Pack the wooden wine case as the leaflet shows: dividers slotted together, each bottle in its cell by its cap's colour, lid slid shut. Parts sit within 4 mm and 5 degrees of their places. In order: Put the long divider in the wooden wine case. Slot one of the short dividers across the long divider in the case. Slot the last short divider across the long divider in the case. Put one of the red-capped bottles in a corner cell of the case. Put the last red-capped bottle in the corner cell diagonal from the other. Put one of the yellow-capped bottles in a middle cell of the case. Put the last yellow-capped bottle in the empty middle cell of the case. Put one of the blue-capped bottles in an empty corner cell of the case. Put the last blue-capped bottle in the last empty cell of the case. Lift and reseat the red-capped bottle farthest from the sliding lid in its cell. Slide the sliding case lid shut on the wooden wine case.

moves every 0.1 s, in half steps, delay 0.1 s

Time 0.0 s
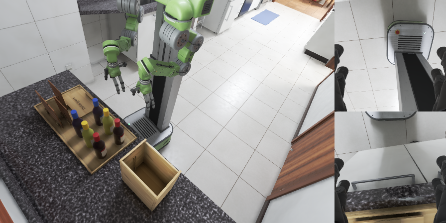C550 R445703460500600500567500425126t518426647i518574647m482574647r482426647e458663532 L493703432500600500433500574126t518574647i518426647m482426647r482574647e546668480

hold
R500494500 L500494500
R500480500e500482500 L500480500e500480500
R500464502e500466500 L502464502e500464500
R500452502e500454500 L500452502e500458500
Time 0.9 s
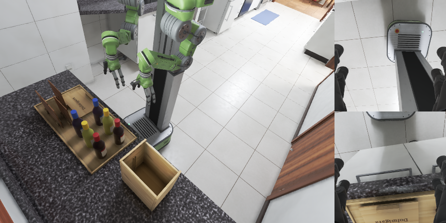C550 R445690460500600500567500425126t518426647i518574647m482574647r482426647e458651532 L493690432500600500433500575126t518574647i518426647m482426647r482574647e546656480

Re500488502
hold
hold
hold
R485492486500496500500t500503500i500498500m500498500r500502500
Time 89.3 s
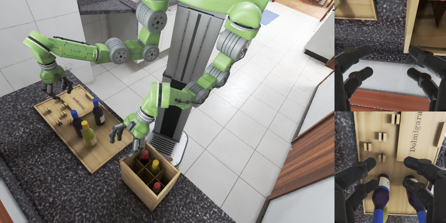C550 R396668399500600500559499581038t519473646i518527647m482527647r482473647e458629440 L475653330453582468571513431052t518534646i518466646m482466646r482535646e551642396

L415500550496492518500
L416502555495490515500
L417502557495490515500
L419506560495492515500e472508535
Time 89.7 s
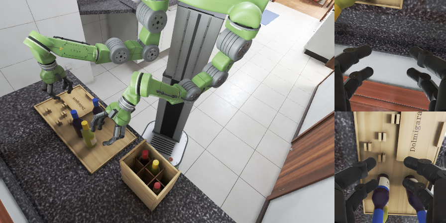C550 R396668399500600500559499581038t519473646i518527647m482527647r482473647e458629440 L456653341447576462574519436052t518534646i518466646m482466646r482534646e544645402

L422508562495492515500e475506537
L429510562495492515500e478506536
L438512556495492513500
L453512543496494509500
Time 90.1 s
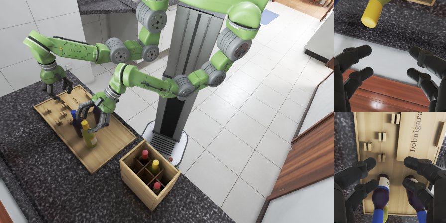C550 R396668399500600500559499581038t519473646i518527647m482527647r482473647e458629440 L439656353443569455576524440052t518534646i518466646m482466646r482534646e539646410

L471510526496498507500
L489506512
hold
hold
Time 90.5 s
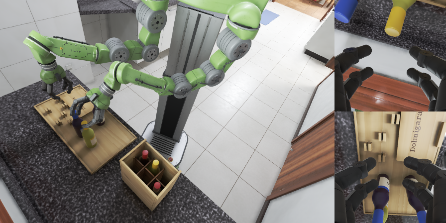C550 R396668399500600500559499581038t519473646i518527647m482527647r482473647e458629440 L435657356441566454576525440052t518534646i518466646m482466646r482534646e538647412

hold
L503514503
L503528503
L505536503
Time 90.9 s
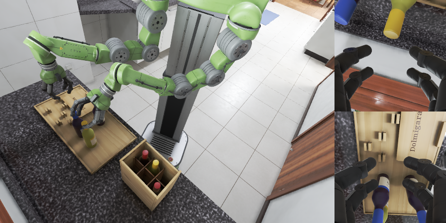C550 R397668399500600500559499581038t519473646i518527647m482527647r482473647e458629440 L435659356441566454576525440052t518534646i518466646m482466646r482534646e538647412

L506536501
L504530501
L504524501
L503512503
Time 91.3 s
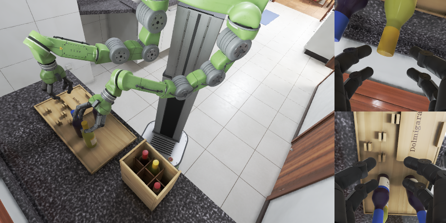C550 R396668399500600500559499581038t519473646i518527647m482527647r482473647e458629440 L435667356441566454576525440052t518534646i518466646m482466646r482534646e540651413

hold
hold
L502498500
Lt500498500i500503500m500502500r500498500
Lt500495500i500505500m500505500r500495500
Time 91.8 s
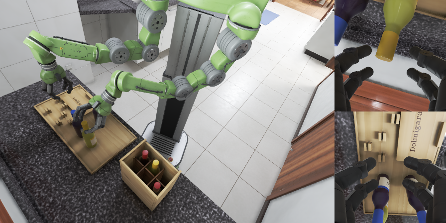C550 R396668399500600500559499581038t519473646i518527647m482527647r482473647e458629440 L435668356441566454576525440051t518534646i518466646m482467646r482534646e540651413

L502498500
L502498500t500495500i500505500m500505500r500495500
Lt500495500i500505500m500505500r500495500
Lt500495500i500505500r500495500
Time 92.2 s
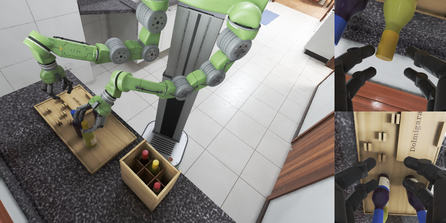C550 R396668399500600500559499581038t519473646i518527647m482527647r482473647e458629440 L435668356441566454576525440039t518527646i518472646m482472646r482528646e540651413

Lt500495500i500505500m500504500r500495500
Lt500496500i500499500m500504500r500496500
Lt500496500i500499500m500504500r500496500
Lt500496500m500504500r500496500
